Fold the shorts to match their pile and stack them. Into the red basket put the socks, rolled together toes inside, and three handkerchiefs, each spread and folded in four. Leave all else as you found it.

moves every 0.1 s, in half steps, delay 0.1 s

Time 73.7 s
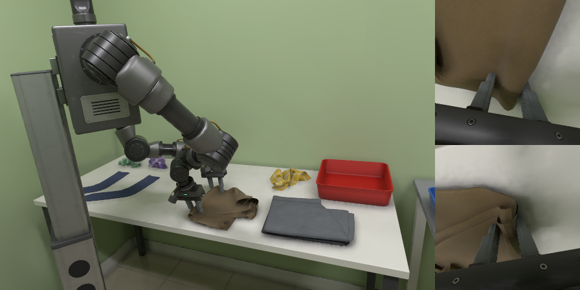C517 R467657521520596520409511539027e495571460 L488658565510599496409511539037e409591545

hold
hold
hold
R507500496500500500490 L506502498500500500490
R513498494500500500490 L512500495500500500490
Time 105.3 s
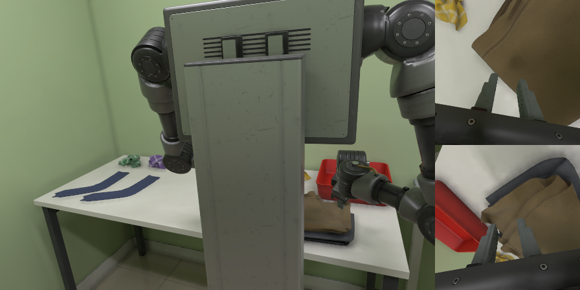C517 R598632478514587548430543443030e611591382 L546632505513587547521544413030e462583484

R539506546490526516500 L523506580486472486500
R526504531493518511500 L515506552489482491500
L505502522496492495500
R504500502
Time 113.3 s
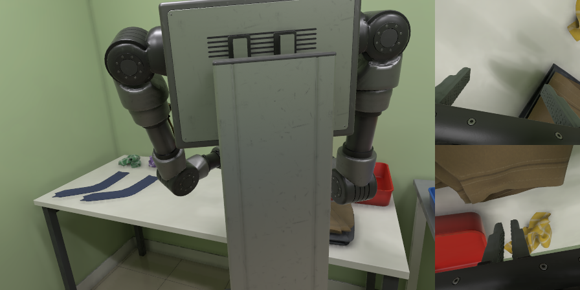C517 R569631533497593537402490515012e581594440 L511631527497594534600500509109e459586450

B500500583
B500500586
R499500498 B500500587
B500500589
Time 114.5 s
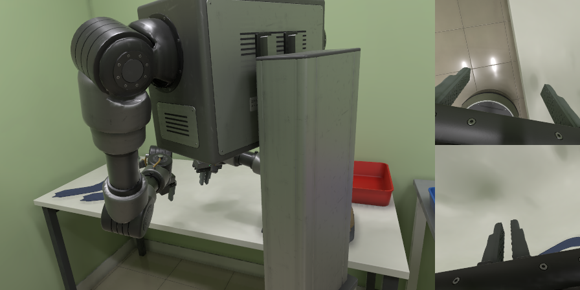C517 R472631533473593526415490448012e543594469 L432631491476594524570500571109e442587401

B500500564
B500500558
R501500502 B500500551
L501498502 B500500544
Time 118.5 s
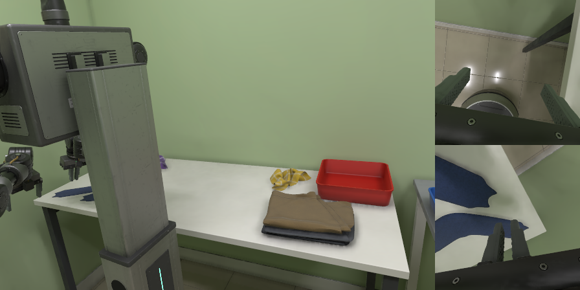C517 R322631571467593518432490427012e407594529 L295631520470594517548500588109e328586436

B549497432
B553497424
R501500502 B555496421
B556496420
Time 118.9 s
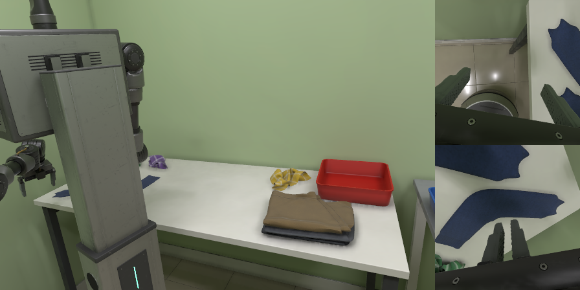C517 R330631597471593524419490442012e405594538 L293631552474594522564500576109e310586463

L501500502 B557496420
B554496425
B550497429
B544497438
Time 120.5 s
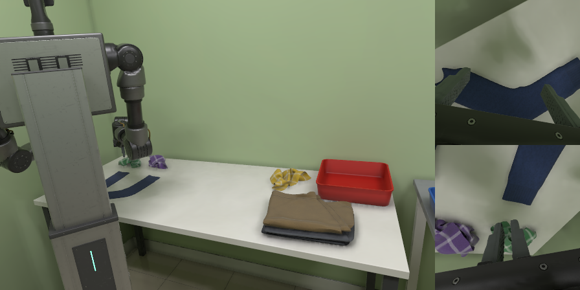C517 R361631644484593534403490480012e406594559 L309631617485594531590500543109e289586529

R493504501499506498538 L492504491499484496460
R488508505496510498500 L484510487498468494460
R485512507496514498500 L479514484498460491460
R485512507496514498500 L479512484498460491460
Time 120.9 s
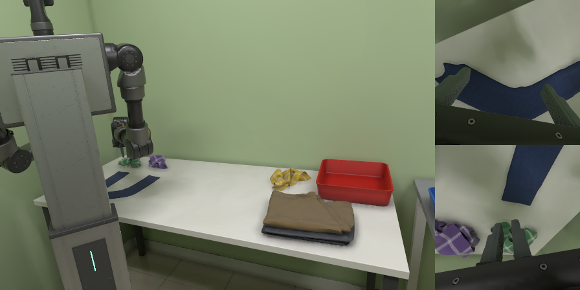C517 R360632644486593533402491484029e407593563 L308632616484595528583498555097e288587529

R484512506496514498500 L479512478497460490460
R484510503496514498500 L480512480498460491500
R484512503496514498500 L480512480498460491500
R484512506496514498500 L480512483496460493500
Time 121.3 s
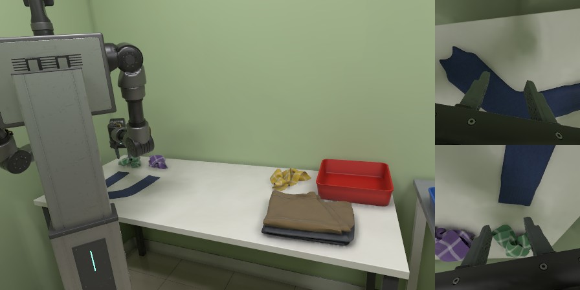C517 R357634645490594532400492494050e406592568 L303635612483596522565494576050e288587527

R485512507496514498500 L480512483495460491500
R484510506496514498500 L480512483498458491500
R485510504496514498500 L482512481498458491500
R484510506496514498500 L480512480498460491500
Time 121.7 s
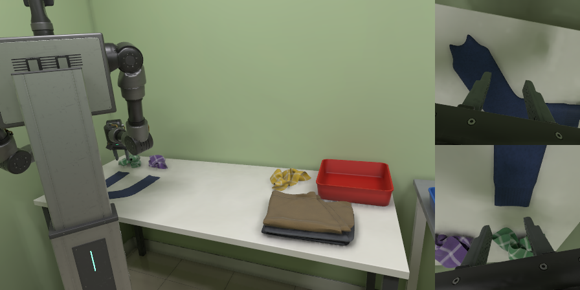C517 R354637646495595530400493504050e403591572 L300637608484598516541492591050e289587527

R484510506495514497500 L482512481497460490500
R484510506495514497500 L482512481498460491500
R485512504496514498500 L482512484498460491500
R484512503496512498500 L480512483496460493500
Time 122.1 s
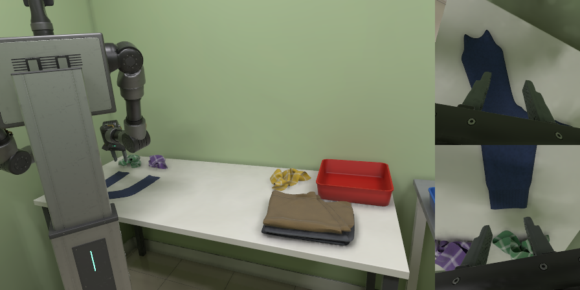C517 R351639647500596527401496514050e398589576 L296639605487599510514492599050e290588526

R484510503496512498500 L482512481495458491500
R484510506496514498500 L482512481498458491500
R484512506496514498500 L482512481498460491500
R481510505496514498500 L482512481498460491500
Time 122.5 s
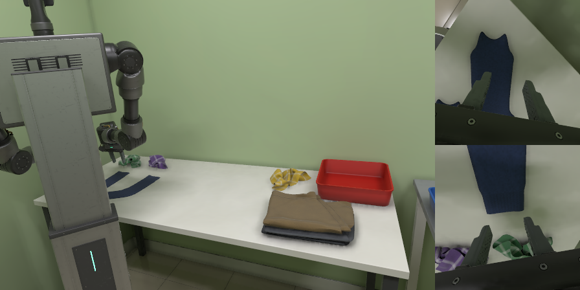C517 R348642648503597524403497523050e392586579 L292642601491600505485494599050e291588525

R484512503496514498500 L483510483498460491500
R485510504496514498500 L483512483498460491500
R485512504496514498500 L483512483496460493500
R484510506496514498500 L484512484496462493500
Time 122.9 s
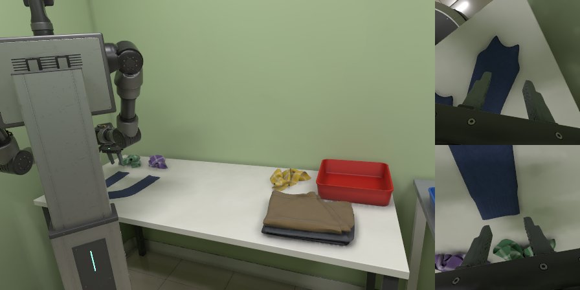C517 R344644649507598521405499533050e386584581 L289644598497600502459497591050e292589524

L489506491498476494500
hold
L499500498500498500500
hold
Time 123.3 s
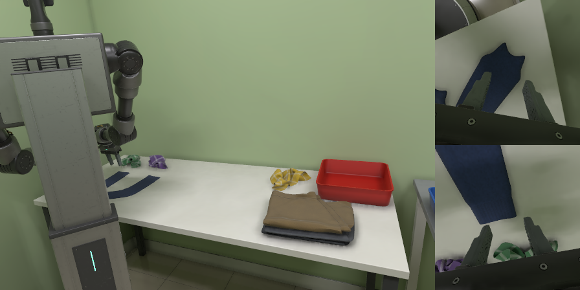C517 R342645650508598519407501537050e384582582 L287646596500600500446500584050e293589524

hold
hold
Le498504488
hold
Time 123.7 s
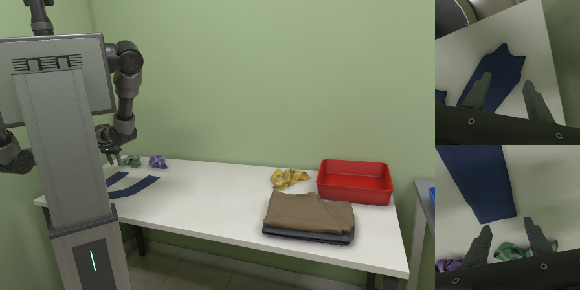C517 R343645650508598519407500537050e384582582 L287646596500600500446500584050e293589524

Le499508480
hold
Le500506482
R500502500 L500502503
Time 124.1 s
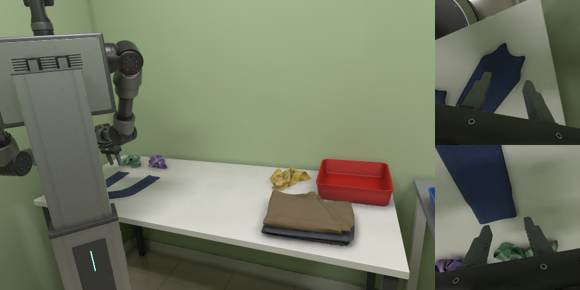C517 R343645650508598519407500537050e384582582 L287646596500600500446500584050e293590521

R503532503499500496500 L492530506499500498500e511500501
R507566505498500494500 L489566515495500497500e518492524
R507570505498500494500 L489570512493500495500
R504546502 L496546508
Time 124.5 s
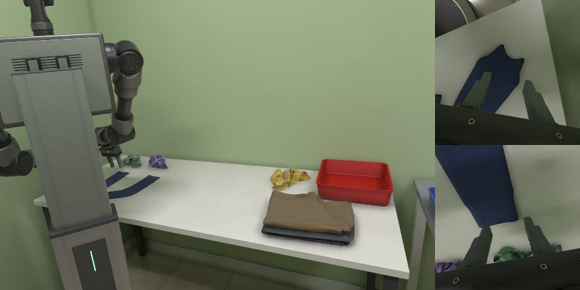C517 R343651650510598518407503537050e381581582 L286651597500600498446502584050e294590522

R500522500 L498522501
R500516497 L502516499
R500512497 L500512497
hold
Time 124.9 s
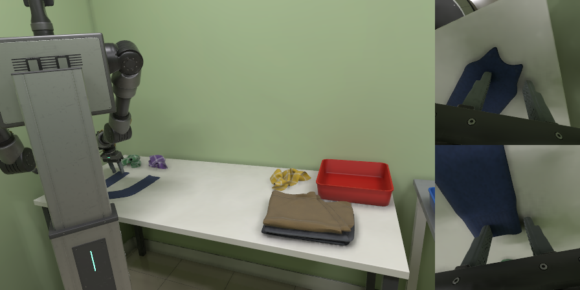C517 R344658650512598518407504537050e378580582 L285658598502600497446504584050e296588525

hold
L500502500
hold
R504500499500500500484 L502502499500500500484
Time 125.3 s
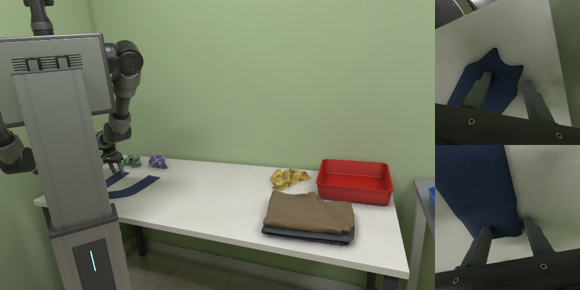C517 R344659650511598518407504537050e378580583 L285659598502600497446504584050e296588525

R510500497 L506502492
R515500496 L508502488
hold
hold
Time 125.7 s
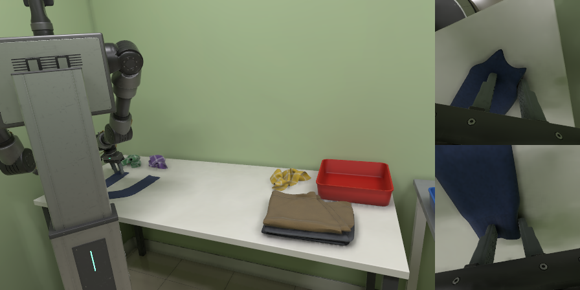C517 R345659649511598518407504537034e379581582 L286659597502600497446504584034e296589524

L499502498
hold
hold
hold
R507500496500500500490 L504502492501500502490
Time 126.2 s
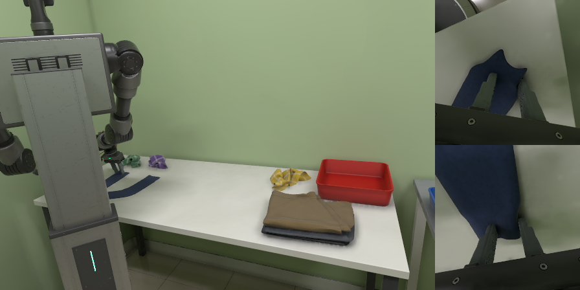C517 R346659649511598518407504537034e380581581 L286659596502600497446504584034e296589523

R513502494500500500490 L508502488501500502490
R512502495500500500490 L508502488500500500490
R503500497500500500490 L503502495500500500492
R500500500500500500490
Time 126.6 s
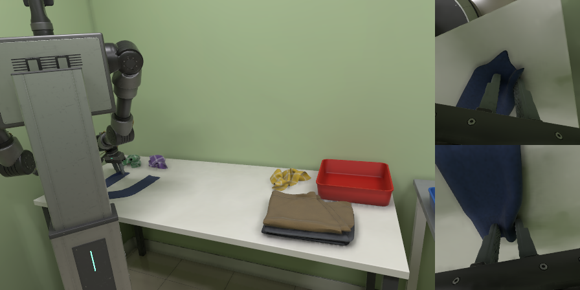C517 R347659649511598518407504537014e381582580 L287659595502600497446503584016e297590521

R498502501500500500504
hold
hold
hold
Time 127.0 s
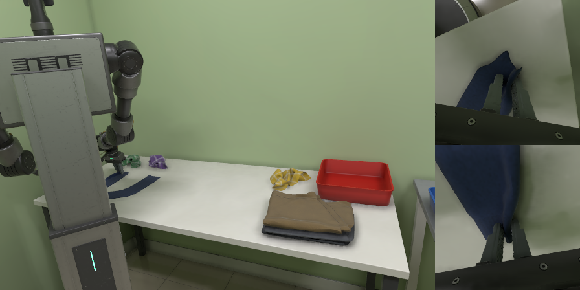C517 R347659649512598518407504537018e381582580 L287659595502600497446503584016e297590521

L500504500500500500503
hold
hold
R506500498500500500491 L503502495500500500492
R510500497500500500491 L507500489500500500491
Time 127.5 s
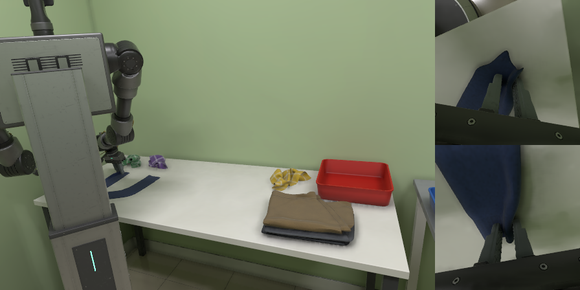C517 R347659649511598518407504537018e381582580 L287659595502600497446503584019e297590521

R510500497500500500491 L505502491500500500491
R504500499500500500494 L500502494500500500495
L499502498
hold
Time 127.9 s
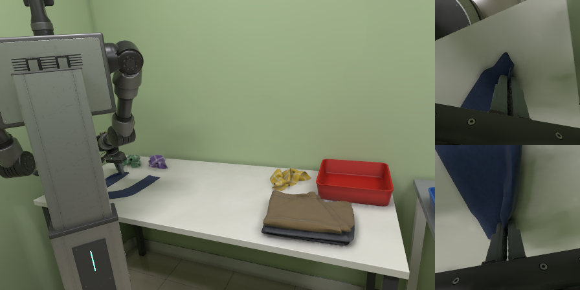C517 R349658648511598518407504537005e383583579 L288659593502600497446503584004e297590520

R500500500
hold
hold
hold
hold
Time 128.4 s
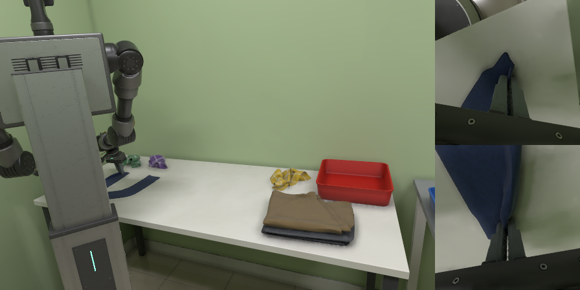C517 R349658648511598518407504537005e383583579 L288659593502600497446503584004e297590520

hold
R512468495500502500500 L509468495504502499500
R524436491 L519434492507502496500
R531414487500502500500 L528412490510502494500
R533414483500502500500 L529412488510502494500
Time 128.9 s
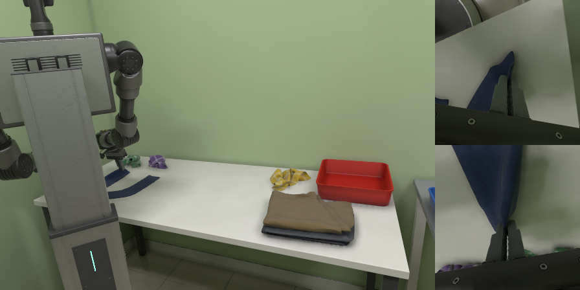C517 R351651647512598518408504538005e387585579 L290651593503600501447501585004e297591516

R534424482 L532424489510502494500
R537436482499502498500 L532434489510502494500
R537442482497504500500 L532442489510502494500
R539440481 L532440489510502494500
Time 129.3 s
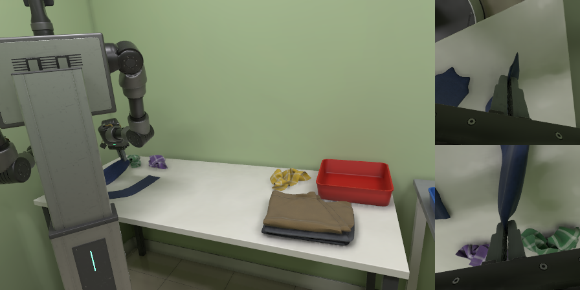C517 R358636644512598518408504539005e403586585 L296636590508599508448497585004e298593510

R539440481498504501500 L535440486510502494500
R542442478 L538444483510502494500
R552456469499504498500 L546458477513502494500
R565472459499504498500 L557474468515502493500
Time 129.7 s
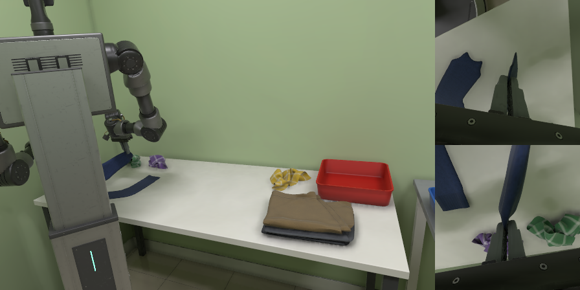C517 R366625640512598518409503541005e417582593 L303625588511598516448492585004e298594506

R574482451499504498500 L563482460515500493500
R575482450500504500500e585500468 L566482458515502493500
R577482449500506500500e580510443 L567482459515502493500
R573484450e571514430 L566484460515502493500
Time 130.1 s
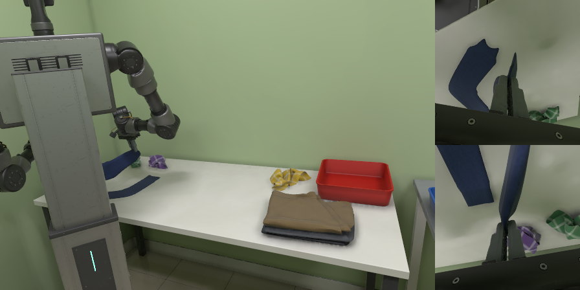C517 R382620629513598518410504544005e439581588 L318620579517595527449485585004e301595493

R570490449499504498500e569504439 L562492456510502494500e495500444
R566496448499504498500e569492452 L559496453507502496500e477498454
R563500444e572484461 L558500451
R563502444500502500500e573478462 L559500453504502499500
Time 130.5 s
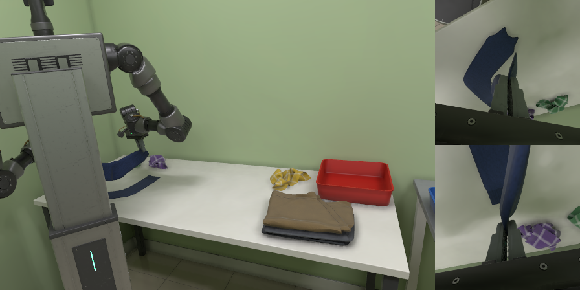C517 R394619620513598517411504546005e449581580 L328619571519593532449481584004e299595485

R563502444500502500500 L558500451
R564500446500504500500 L559498453503502497500
R563500447 L558500451502502499500
R558500451 L555500454502502499500
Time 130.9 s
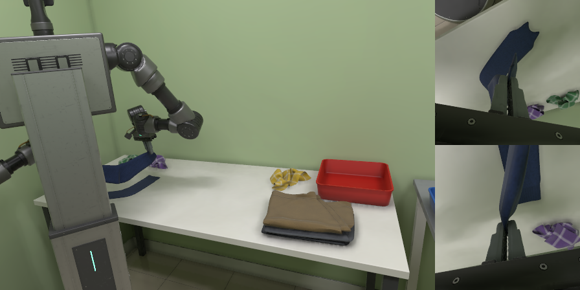C517 R406619609513598517412504548005e464576572 L340619562520592534450480584004e285594485

R539500465499502498500 L535500470502502499500
L515500487
hold
hold
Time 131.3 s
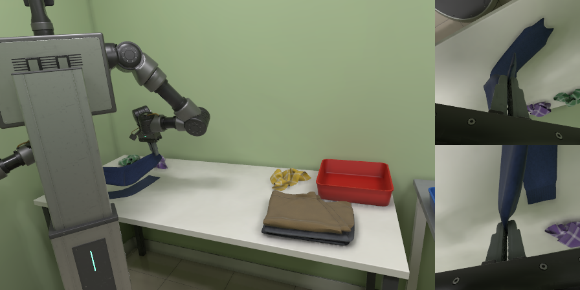C517 R413619604514598516413504548005e472572567 L346619557520592535451479584004e277593492

hold
hold
hold
hold
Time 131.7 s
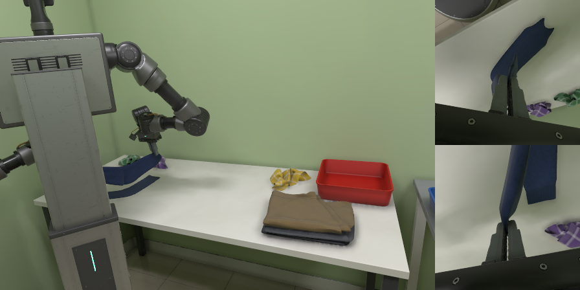C517 R413619604514598516413504548005e472572567 L346619557521592535451479584004e277593491

hold
R500500500
hold
hold
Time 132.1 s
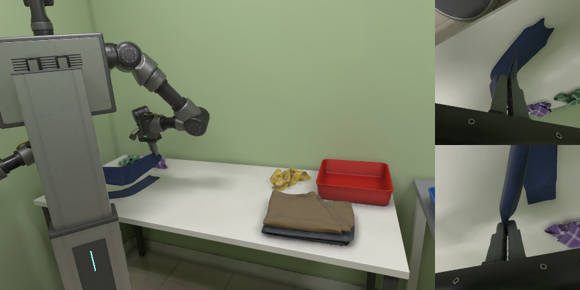C517 R413619604514598516413504548005e472572567 L346619557521592535451479584004e277593491

hold
hold
hold
hold
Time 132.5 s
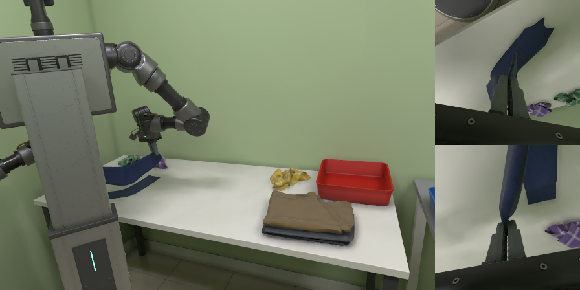C517 R413619604514598516413504548005e472572567 L346619557521592535451479584004e277593491

R500500500
hold
hold
hold
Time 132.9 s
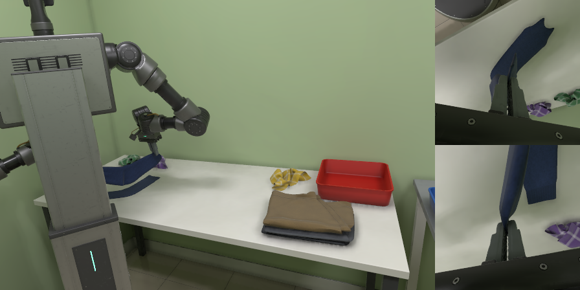C517 R413619604514598516413504548005e472572567 L346619557520592535451479584004e277593491

hold
hold
R510512487 L511510488
R519524473 L523522475e449484569
R524530464 L527528467e432470625
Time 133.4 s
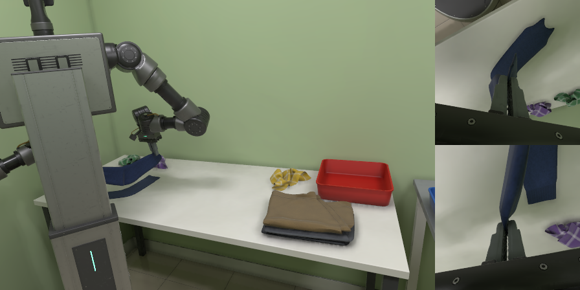C517 R413620603514598516413504548005e472572566 L347620556521592534450479584004e276593492

R523528468 L519530466e446460642
R513528484 L507530481e481478576
R500528503 L494530500e504504492
R487528516 L489530512
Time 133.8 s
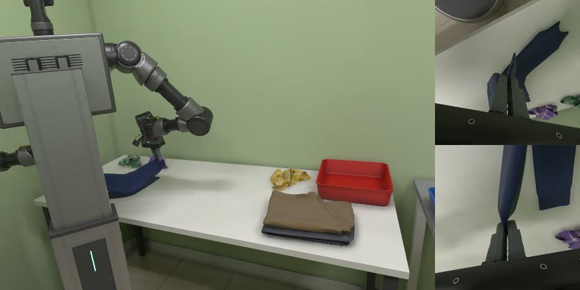C517 R418626597514598516413505549005e476571560 L350626551520591535450479584004e266587515

R484528518 L486528517
R481526524 L482526525498502501500
R479524531 L477524535497502503500
R476522536 L474524537494502505500
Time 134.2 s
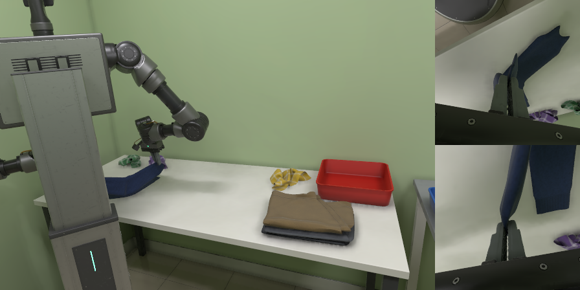C517 R415631601514598516413505549005e470576558 L348631554521592534451480585004e273592497

R476520536 L472524539492502506500
R474524537 L471526540491502508500
R474526537 L471528537490502506500
R473530536 L471530537488502507500
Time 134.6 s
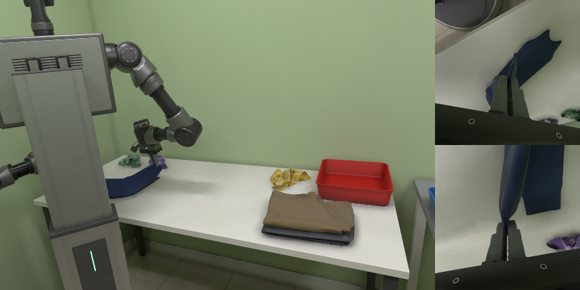C517 R410636608514598516413505548005e461582559 L343636561518594528453483587004e289595484

R476530536 L473532536486502509500
R477536535 L474536535486502509500
R477540535 L476540533485502510500
R477542532 L479542531484500509500
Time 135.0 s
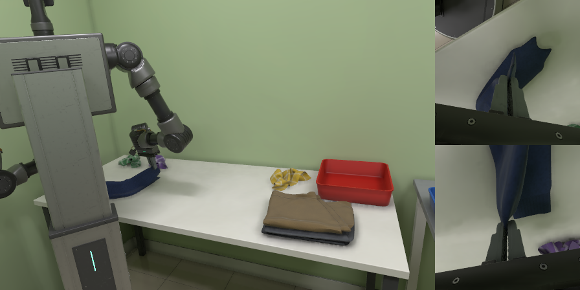C517 R405642615514598516413505548005e449588558 L338642568513597519455489589004e299595488

R478542529 L477542532484500509500
R477548532 L479548531482502510500
R479554531 L479552531481502511500
R484542521 L482540523485500510500
